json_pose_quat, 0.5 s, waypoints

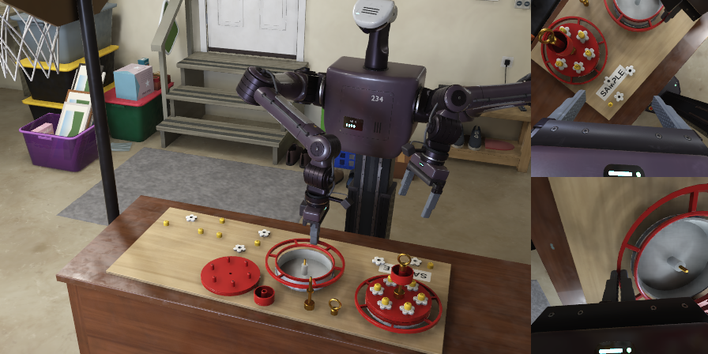R 478 -30 62, 0 0 -100, 100 5 0, 4. L 428 223 221, 17 -20 -97, -76 -64 0, 110. Base. Camera 1754 374 954, -81 -36 -46, -41 91 1
{"right": {"position": [0.478, -0.030, 0.062], "rotation": [0.000, 0.687, 0.726, -0.003], "gripper": 0.004}, "left": {"position": [0.428, 0.223, 0.221], "rotation": [0.056, 0.899, -0.418, 0.118], "gripper": 0.110}, "base": [0.000, 0.000, 0.000]}

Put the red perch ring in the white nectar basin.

{"right": {"position": [0.476, -0.026, 0.041], "rotation": [0.002, 0.696, 0.718, 0.000], "gripper": 0.000}}
